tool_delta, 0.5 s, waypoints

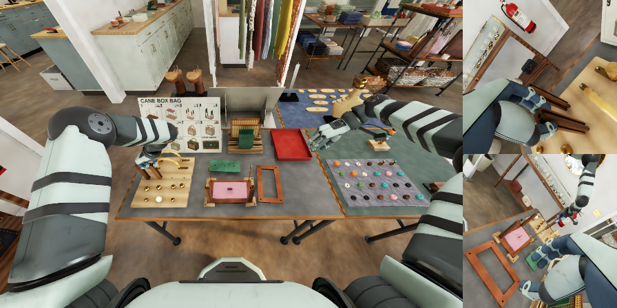R 322 430 383, -17 99 -3, -98 -17 -14, 30, tips 13 18 104, 20 61 105, 5 61 106, -8 33 55. L -358 568 397, 0 100 0, 100 0 1, 13, tips 13 -26 104, 20 -52 105, 5 -52 105, -8 -34 51. Base. Head 0 50. Camera 678, 0 77 63, 100 0 0

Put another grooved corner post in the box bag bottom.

R501499500500500500499t500500500i500500500m500500500r500500500 L498541424500500534487t501491497i500504499m500505499r500499497 B500500500 E501500
